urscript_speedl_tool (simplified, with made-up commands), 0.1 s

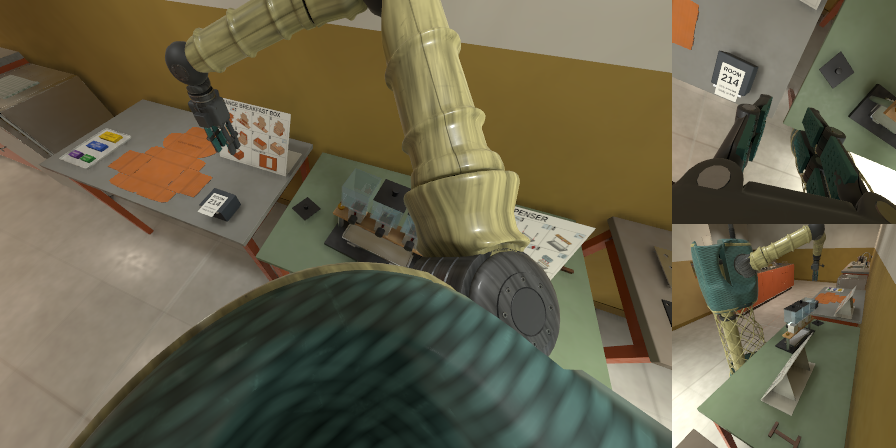R -357 475 613, -1 100 1, 97 1 -24, 40. Base. Head -34 57. Camera 1644, 0 84 54, 100 0 0

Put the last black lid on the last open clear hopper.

speedl(in_tool([0.000, 0.000, 0.000, 0.00, 0.00, 0.00]), a=5)
rq_move(165)
set_base([0.001, 0.000, -0.42])
set_head([0.00, 0.00])
